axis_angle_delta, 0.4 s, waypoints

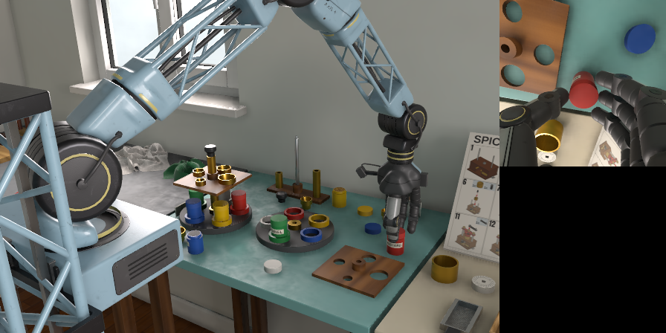R 751 -266 68, 0 0 -100, 98 18 0, 42, tips 0 -32 176, 30 26 177, 0 33 179, -30 25 178. Camera -401 -733 713, 73 58 -36, 61 -79 -5

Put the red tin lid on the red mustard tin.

position: 0.4 0.1 1.4; gripper: 5.5; thumb: 0.0 -0.7 -0.1; index: 0.0 0.9 0.0; middle: 0.0 0.6 -0.1; ring: 0.0 1.0 0.0
